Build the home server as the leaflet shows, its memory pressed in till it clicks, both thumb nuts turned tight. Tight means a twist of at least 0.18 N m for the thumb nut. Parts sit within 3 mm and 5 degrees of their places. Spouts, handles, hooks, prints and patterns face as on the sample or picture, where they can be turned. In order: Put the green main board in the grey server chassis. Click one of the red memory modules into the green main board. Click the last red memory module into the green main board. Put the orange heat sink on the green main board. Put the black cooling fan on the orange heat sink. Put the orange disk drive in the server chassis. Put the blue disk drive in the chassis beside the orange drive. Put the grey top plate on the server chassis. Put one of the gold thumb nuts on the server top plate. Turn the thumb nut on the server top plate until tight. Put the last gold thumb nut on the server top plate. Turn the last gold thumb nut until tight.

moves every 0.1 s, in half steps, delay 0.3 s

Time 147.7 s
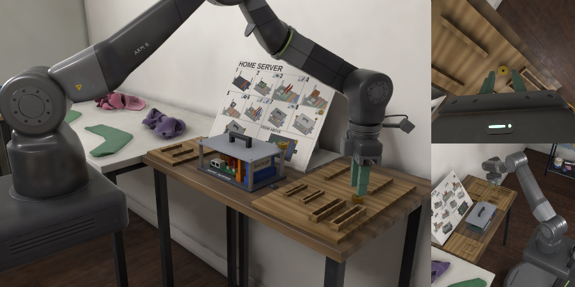C519 R580600457500600501497501400036e506485458

R498506502
R498516502
R498522502
R496522502498500500494
R496518502
R498512500
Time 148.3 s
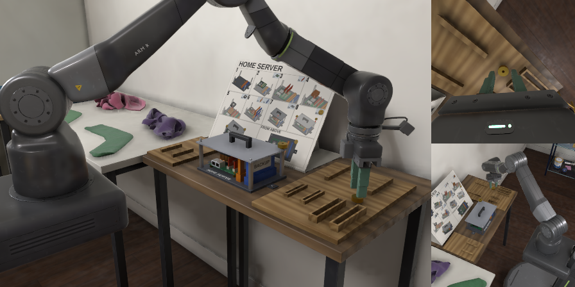C519 R580602457500600501497501400036e507487459

R498504500500500500497
hold
R498498502500500500494
R498498500
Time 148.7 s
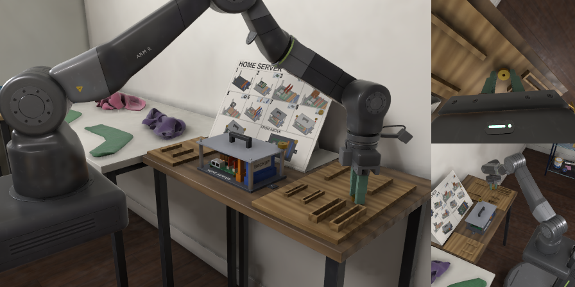C519 R580606457500600500497500400027e508489459

hold
hold
R496480500500500500494
R494460504
R483448511500496500500
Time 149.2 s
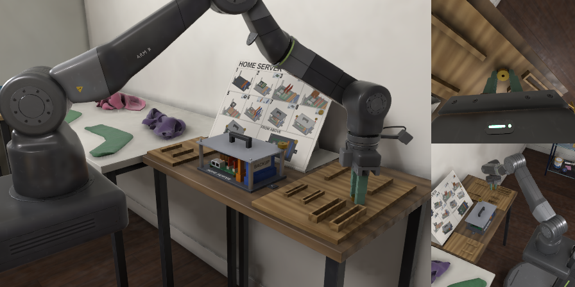C519 R580606457500600500497500400025e508489459

R469444520500486500500
R448446533500466500500
R433450542500446500500
R431458544500432500500
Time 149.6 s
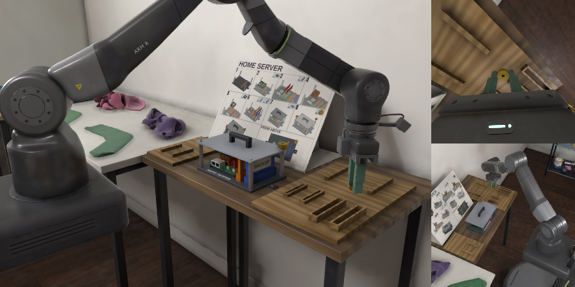C519 R577596460500600500502500400025e503481460

R437468540500424500500
R442476539500420502500
R442478539500420502500
R442478537502420500500
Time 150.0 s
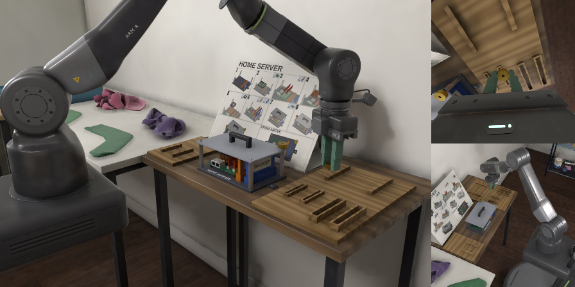C519 R563588468500600500548500412025e492469464

R442478537502420500500
R444480537500420500500
R444480537500420500500
R442480537500420500500
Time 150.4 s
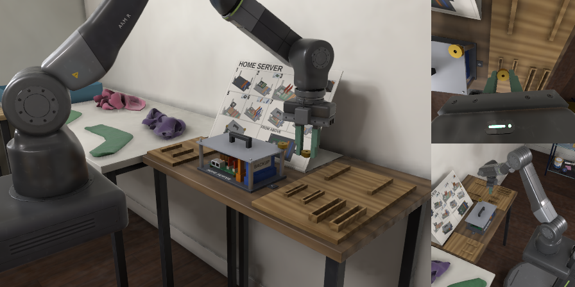C519 R551583477500600500590500456025e484461468

R442482537500420500500
R442484537500420500500
R442482537500420500500
R442482537500420500500
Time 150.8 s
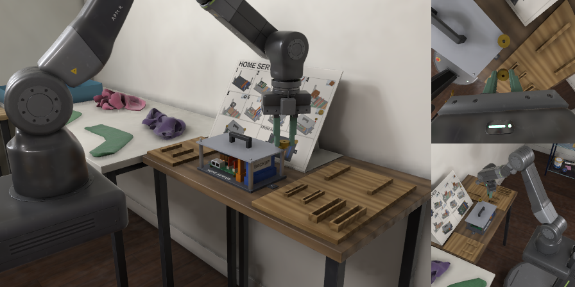C519 R538579485500600500599500516025e474455471

R442484537500420502500
R444486537500420502500
R444486537502420500500
R442486537502420500500
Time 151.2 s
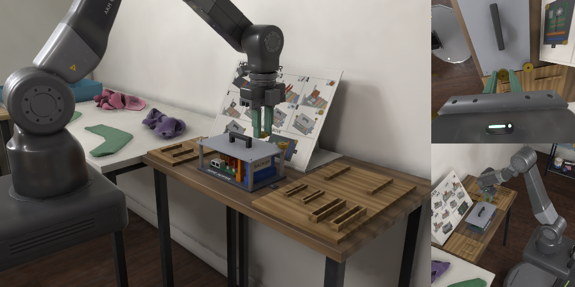C519 R526576493500600499572500569025e465450473

R440486536500420500500
R442488537500420500500
R442490539500420502500
R440492538500420502500
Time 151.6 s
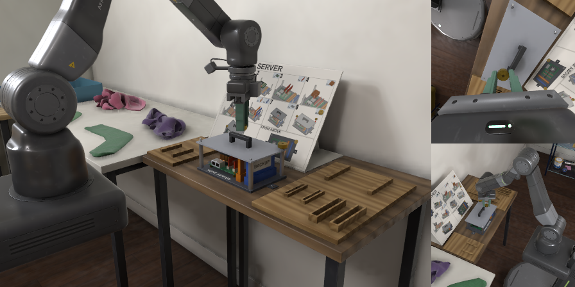C519 R513573501500600500519500598025e456446475

R435494540502422500500
R431502542502430500500
R433514540500444500500
R448528533500464502500
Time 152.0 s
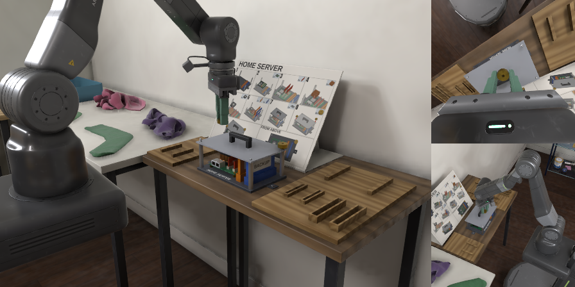C519 R500572510500600500460500592025e448443478

R465538522502480502500
R481540511502490500500
R492532504
R498518500
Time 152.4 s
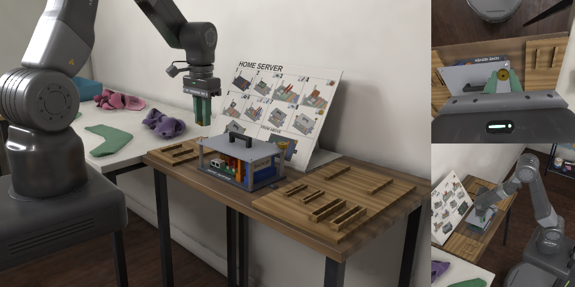C519 R489578517499600500434500575025e445445484

R500504498500500500500
hold
hold
hold
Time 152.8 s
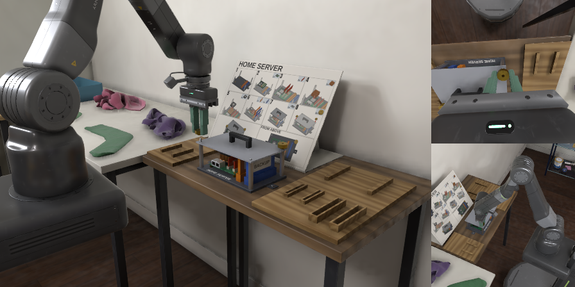C519 R488582518500600500433500574025e446447487

hold
R500500496
hold
hold
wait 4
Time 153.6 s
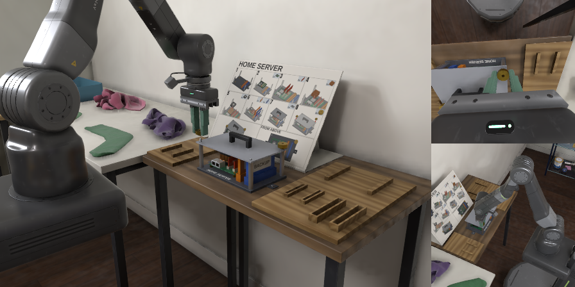C519 R488582518500600500433500574025e447447487

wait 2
R500502498
R500508498
R500510498
R500508498
R498506498
R498508498
R498510498
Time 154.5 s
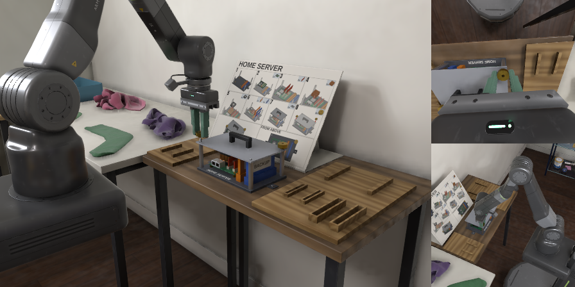C519 R488584518500600500433500574025e448448488

R500508498
R498504498
hold
hold
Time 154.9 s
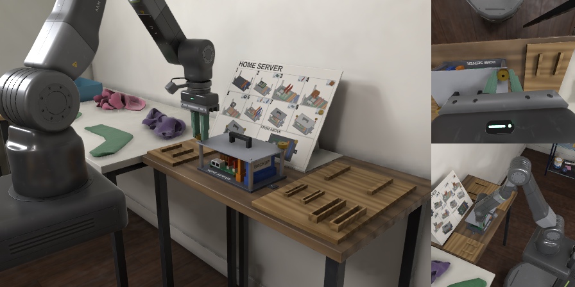C519 R488586518500600500433500574025e448449489

R498504498500544500500
R498504498500590500500
R498504498500610500500
R498504498500612500500
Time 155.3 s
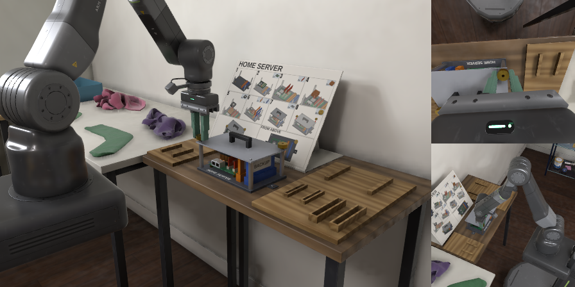C519 R488586518500600500436500577025e448449489

R498504498500612500500
R498504498500612500500
R498504498498612500500
R498504498498612500500
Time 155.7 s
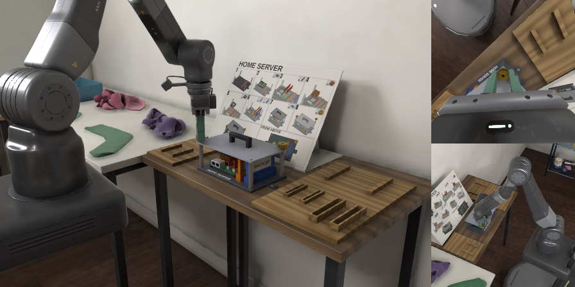C519 R488586518500600500511500599025e448449489

R498504500500612500500
R498504500500612500500
R500504500500612500500
R500504500500612500500
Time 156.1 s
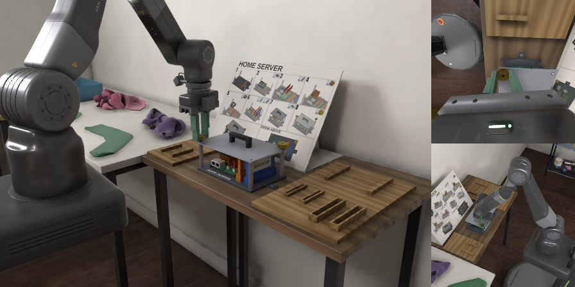C519 R488586517500600500581500559025e448449489

R500504500500612500500
R500504500500612500500
R500504500500612500500
R500504500500612500500
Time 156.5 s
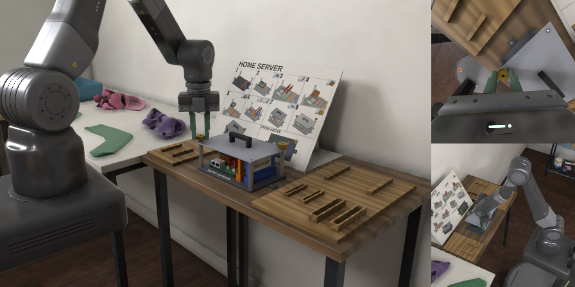C519 R488586517500600500598500479025e448449489

R500504500500612500500
R500504500500612500500
R500504498500612500500
R500504498500614500500
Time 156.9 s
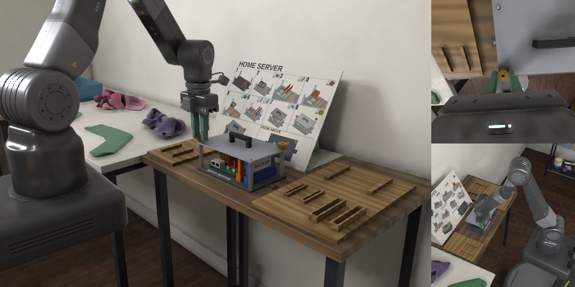C519 R488586518500600500550500414025e448449489

R500504498500614500500
R500504498500612500500
R500504498500612500500
R500502498500612500500
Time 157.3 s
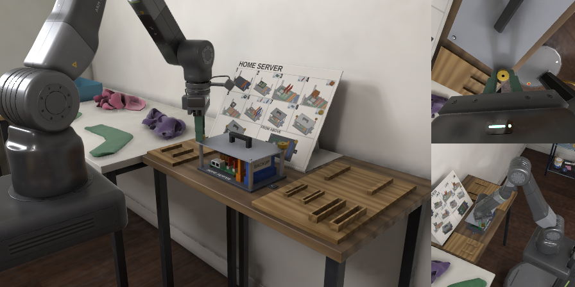C519 R488586518500600500469500405025e448449489

R500502498500612500500
R500502498500612500500
R500502498500612500500
R500502498500604500500
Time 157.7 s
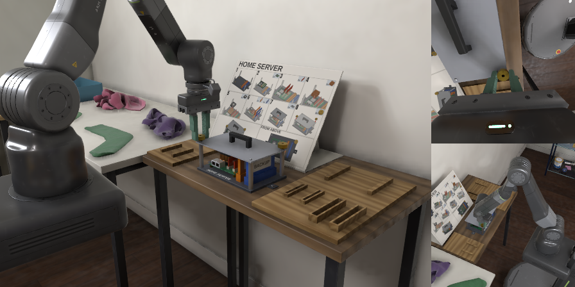C519 R488586518500600500409500459025e448449489

R500502498500564500500
R500502498500524500500
hold
hold
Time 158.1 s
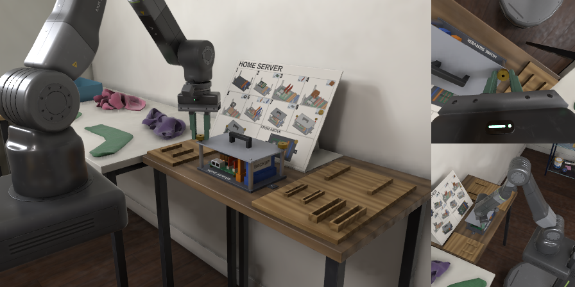C519 R488586518500600500406500534025e448449489

R500502498500500500510
R500502498500500500508
hold
hold
hold
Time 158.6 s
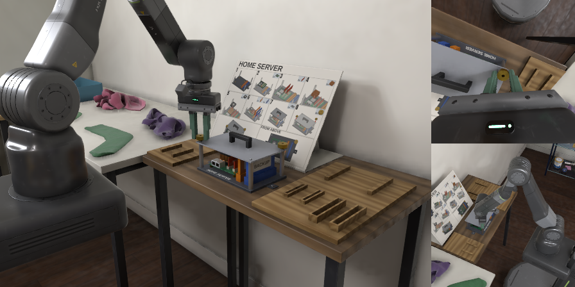C519 R488586518500600500408500538025e448449489

R498500498
R498498498500494500500
R498498498500460500500
R498498498500422500500
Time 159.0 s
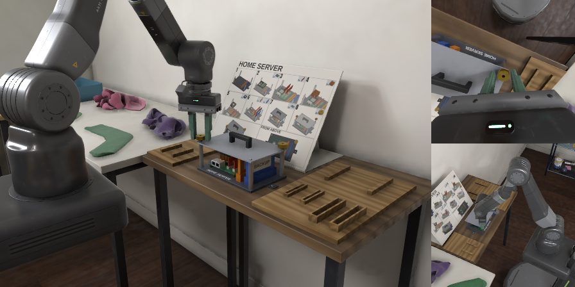C519 R488587518500600500408500538033e449449490

R498500498500400500500
R500500498500392500500
R500498498500390500500
R500498498500388500500
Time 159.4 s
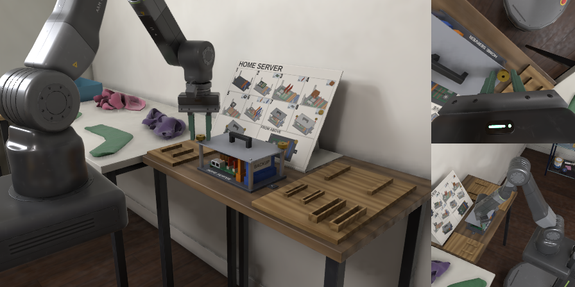C519 R488587518500600500401500489033e449449490

R498498498500388502500
R498500500500390502500
R500500500502390500500
R498498498502390500500
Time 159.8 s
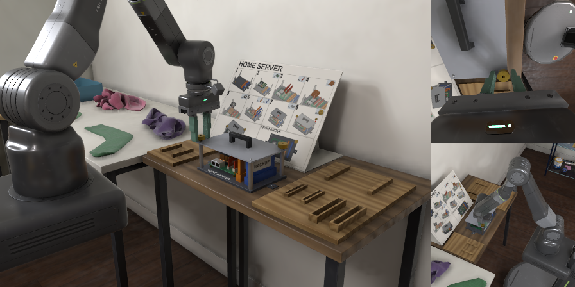C519 R488587517500600499442499419033e449449490

R498498498500390500500
R498498498500388500500
R500500498500388500500
R500498498500390500500
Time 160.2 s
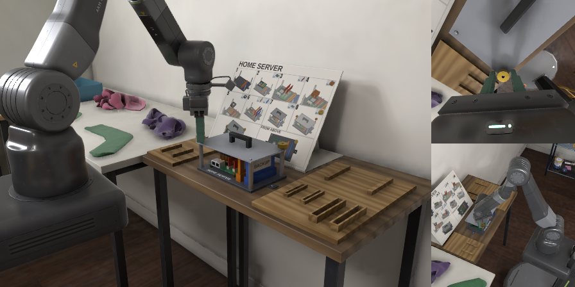C519 R488587518500600500521500402033e449449490

R498498498500390500500
R498498498500390500500
R498500498500390500500
R500500500500388500500
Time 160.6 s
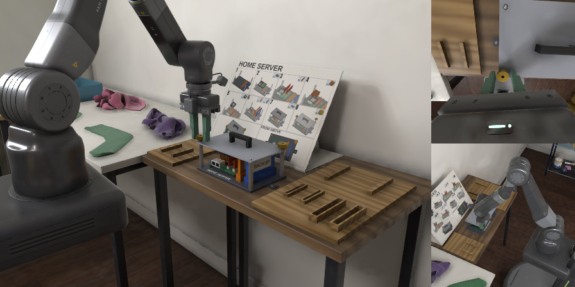C519 R488587518500600500587500450033e449449490

R500498498500388500500
R498498498500390500500
R498498498500390500500
R498500498500390500500
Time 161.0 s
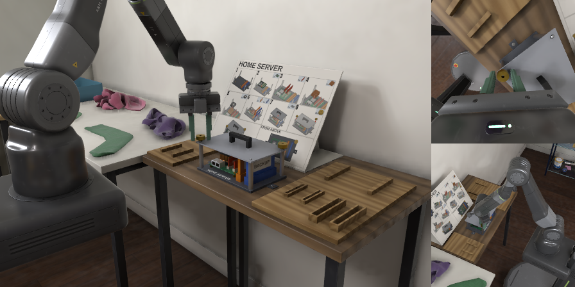C519 R488587518500600499595500531033e449449490

R500500498500390502500
R500498498500388502500
R500498500502388500500
R498498500502390500496
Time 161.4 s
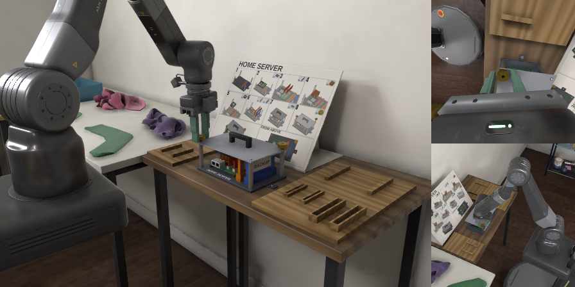C519 R488587518500600499541501591033e449449490

R498498498500396500500
R498498498500406500500
R498500498502442500500
hold
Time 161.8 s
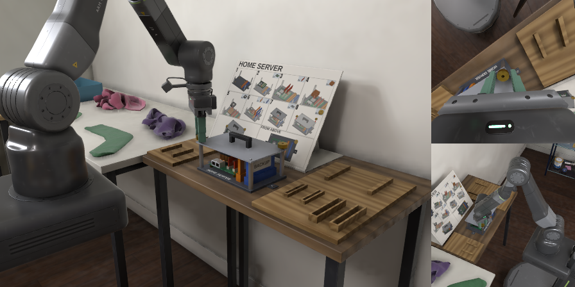C519 R488587518500600499461500592033e449449490

R500498498500498500500
R500498498500500500494
hold
R498498498500500500494
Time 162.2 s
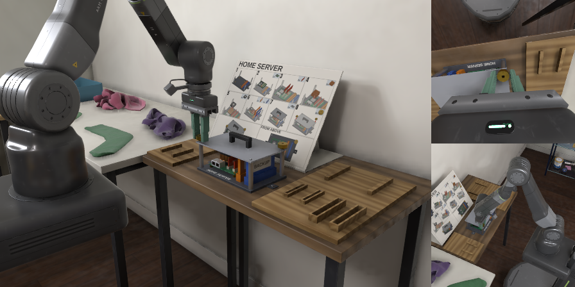C519 R488587518500600500439500579029e449449490

hold
R498498498500508500500
R498498498500542500500
R498498498500578500500
R498498498500600500500
R498498498500608500500
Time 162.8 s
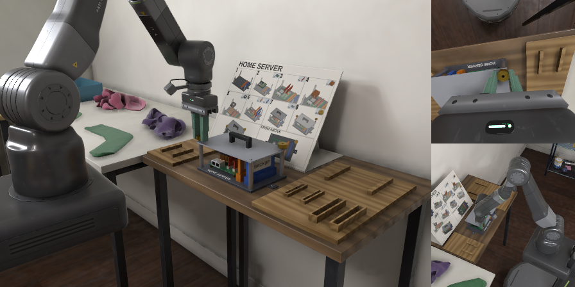C519 R488587518500600500444500583025e449449490

R498498498500610500500
R498498498500610500500
R498498498500612500500
R500498498498612500500
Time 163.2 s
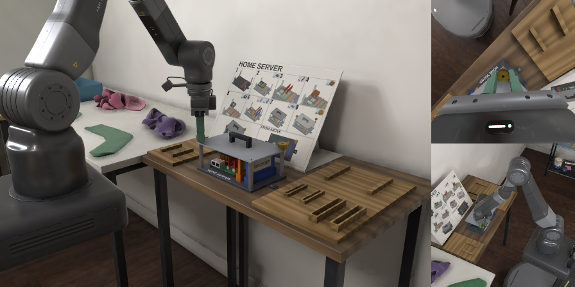C519 R488587518500600500516500599025e449449490

R500498498498610500500
R500498500500610500500
R500498500500610500500
R500498500500610500500
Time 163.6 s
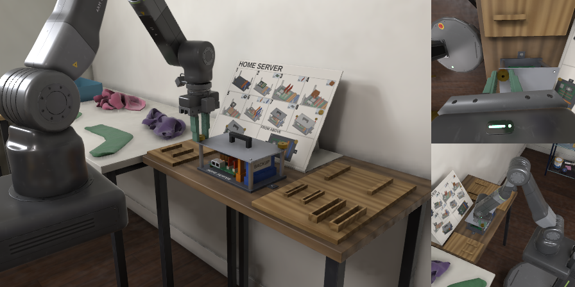C519 R488587517500600500584500554025e449449490

R500498500500612500500
R500498500500612500500
R500498500500610500500
R500498500500610500500
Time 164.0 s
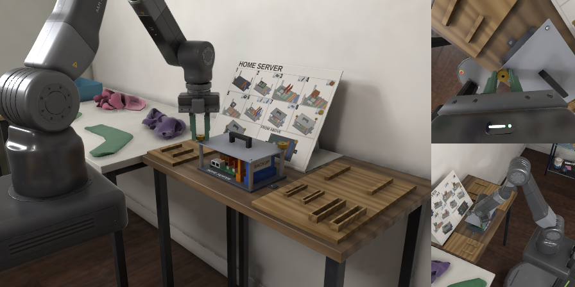C519 R488587517500600500597500474025e449449490

R500498500500610500500
R500498498500612500500
R500498498500612500500
R500498498500610500500
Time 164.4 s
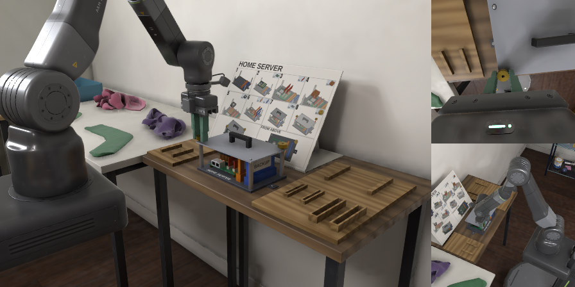C519 R488587518500600500546500411025e449449490

R500498498500610500500
R500498498500610500500
R500498498500610500500
R500498498500612500500
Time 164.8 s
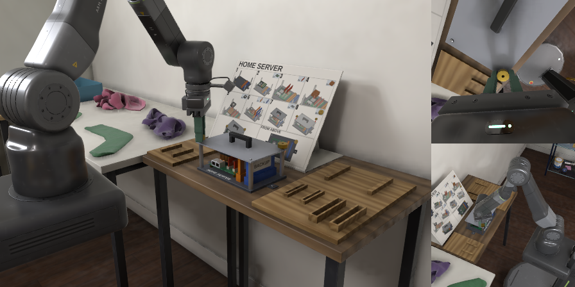C519 R488587518500600500464500407025e449449490

R500498498500612500500
R500498498500610500500
R500498498500606500500
R500498498500594500500
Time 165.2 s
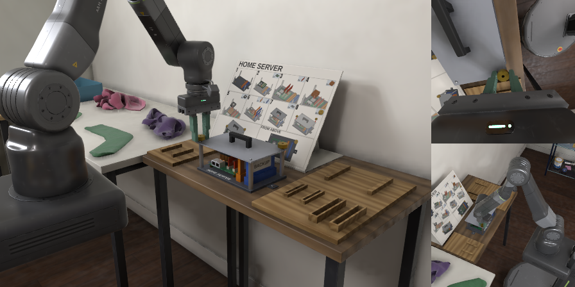C519 R488587518500600500407500464025e449449490

R500498498500556500500
R500498498500520500500
hold
hold
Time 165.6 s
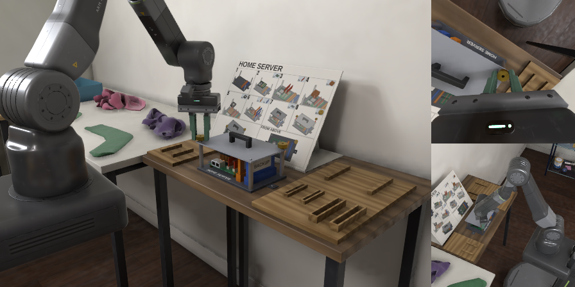C519 R488587518500600500406500535025e449449490

R500498498500500500510
R500498498500500500508
hold
hold
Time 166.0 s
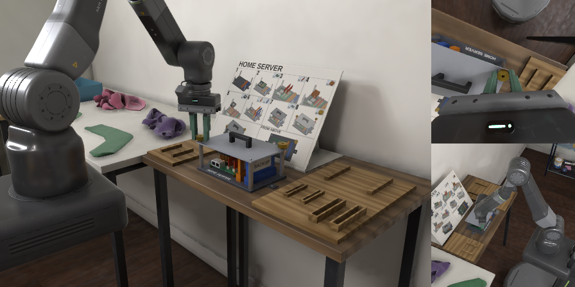C519 R488587518500600500408500539025e449449490

R498498498500492500500
R498498498500458500500
R498498498500422500500
R498498498500400500500
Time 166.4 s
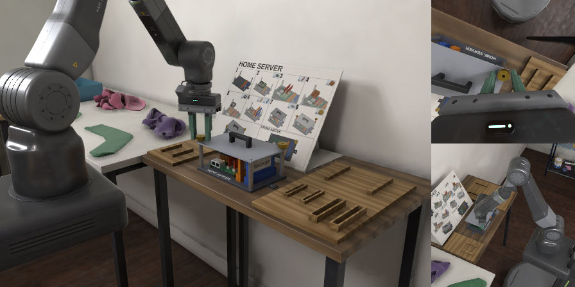C519 R488587518500600500407500537033e449449490

R498498498500392500500
R498500498500390502500
R498500498500390502500
R500498498502390500500
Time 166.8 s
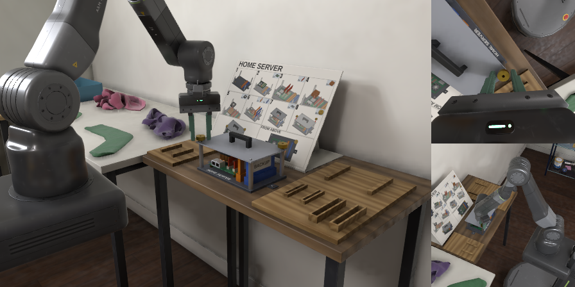C519 R488587518500600500405500469033e449449490

R500498498502390500500
R498498498500390500500
R498500500500388500500
R498498500500388500500
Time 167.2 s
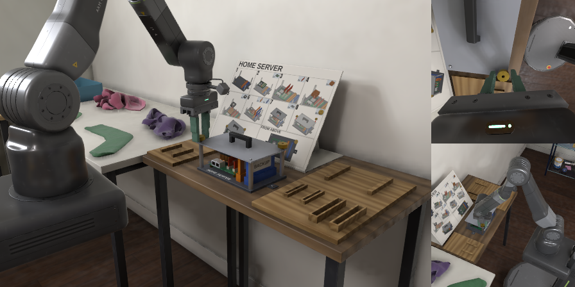C519 R488587517500600500459500409033e449449490

R500498498500390500500
R500498498500390500500
R500500498500390500500
R498500498500388500500
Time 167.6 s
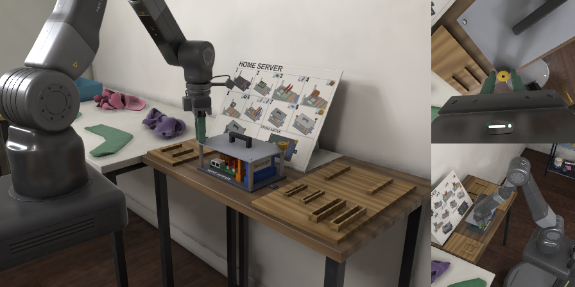C519 R488587518500600500541500409033e449449490

R498498498500388500500
R498498498500390500500
R498498498500390500500
R498498498500390500500
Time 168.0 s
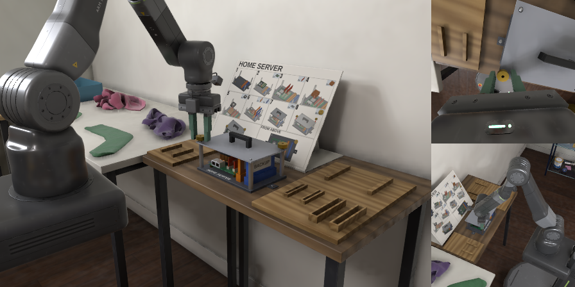C519 R488587518500600500595500469033e449449490

R500498498500390500500
R500500498500388500500
R500500498500388502500
R498498500500390502500
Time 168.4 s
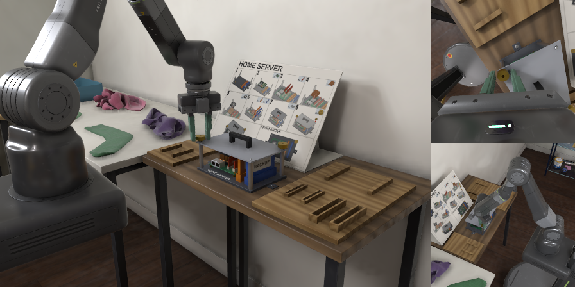C519 R488587518500600500587500550033e449449490

R498498500502390500500
R498498498502390500500
R500498498500390500496
R500498498500394500500
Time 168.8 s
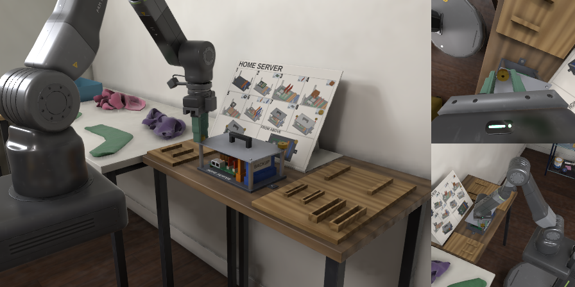C519 R488587518499600500521501598033e449449490

R498500498502406500500
R498500498502444500500
R500498498500480500500
hold
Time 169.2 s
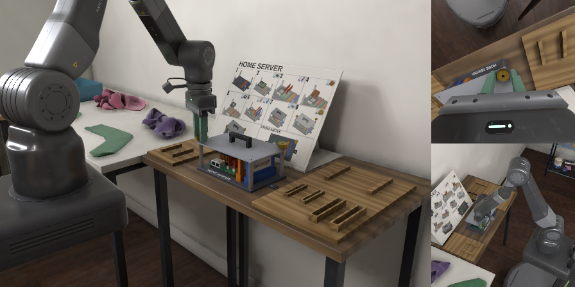C519 R488587518500600500446500584029e449449490

R498498498500500500494
hold
R498500498500502500494
hold
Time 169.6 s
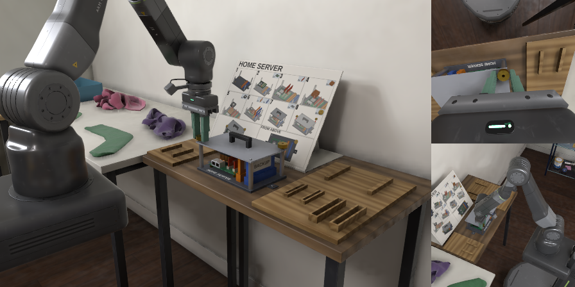C519 R488587518500600500439500579025e449449490

R498500498500506500500
R498500498500540500500
R498500498500578500500
R498500498500600500500
